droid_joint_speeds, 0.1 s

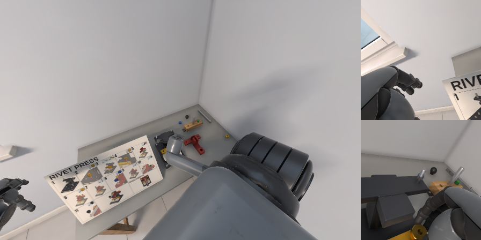R joints -16 20 -19 104 -24 -72 95, 447 -334 845, 17 7 -98, 42 -91 1, 24, tips 17 27 124, 25 68 125, 6 67 124, -13 41 61. L joints 13 51 -23 122 25 -80 53, 557 268 1057, 1 -2 -100, -98 -18 0, 96, tips 17 13 122, 29 -106 123, 6 -107 125, -18 -107 121. Torso joints 792. Base. Head -44 47. Camera 107 -55 1547, 49 -48 -73, -70 -71 0

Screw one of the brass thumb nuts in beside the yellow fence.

[-0.20, 0.86, -0.04, 0.22, 0.95, 1.09, -1.15, 0.76, 0.002, 0.024, 0.001, 0.000, -0.057, 0.000, 0.000, -0.031, -0.002, 0.000, 0.000, 0.059, 0.00, 0.00, 0.01, -0.01, 0.02, 0.01, -0.01, 0.00, 0.000, 0.000, 0.000, 0.000, 0.000, 0.000, 0.000, 0.000, 0.000, 0.000, 0.000, 0.000, -0.002, 0.000, 0.000, 0.00, 0.00, 0.00]
